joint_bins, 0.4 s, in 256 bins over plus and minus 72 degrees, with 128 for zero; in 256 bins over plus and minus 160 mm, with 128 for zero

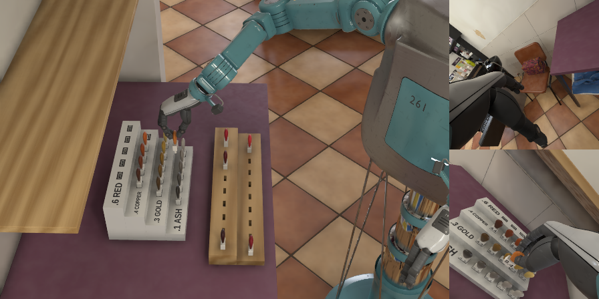R joints -1 69 -8 105 29 -68 71, 422 -540 197, 6 -5 -100, 71 -70 8, 5, tips 16 38 124, 24 58 125, 7 57 125. L joints 28 33 -36 140 20 -110 51, 373 169 269, 0 0 -100, -100 0 0, 96, tips 15 12 123, 21 -106 124, 4 -106 125. Torso joints 478. Base. Camera 1169 433 1247, -51 -54 -67, -72 69 0

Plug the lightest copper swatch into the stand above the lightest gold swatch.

120 135 135 98 146 156 108 0 128 128 128 128 128 128 128 128 128 128 128 128 128 128 128 128 255 128 128 128 128 128 128 128 128 128 128 128 128 128
